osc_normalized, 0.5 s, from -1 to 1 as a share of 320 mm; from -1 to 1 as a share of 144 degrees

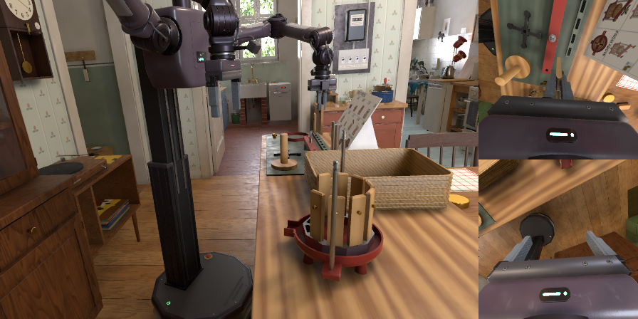R 393 -350 337, 0 0 -100, 0 -100 0, 110. L 527 285 243, 0 1 -100, 88 48 0, 9. Base. Camera 747 -1034 447, -41 86 -31, 91 41 -6

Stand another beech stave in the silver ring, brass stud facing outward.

[-0.001, -0.003, -0.001, 0.000, 0.000, 0.000, -1.00, 0.023, -0.239, 0.048, 0.002, -0.001, 0.038, 1.00, 0.000, 0.000, 0.000]
